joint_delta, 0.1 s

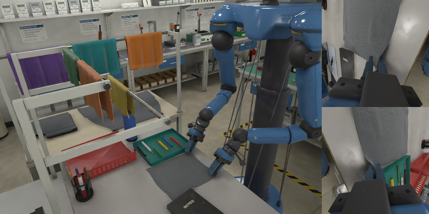R joints -20 -31 118 -11 -48 -66, 375 -143 25, 64 8 -76, 77 -4 64, 11. L joints -37 -23 113 -19 -53 -53, 389 56 24, 63 -15 -76, -76 4 -64, 16. Torso joints 675. Base. Camera 1057 674 834, -48 -76 -45, -83 56 -5

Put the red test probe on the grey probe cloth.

R497497505500495503505 L497498504500494502500
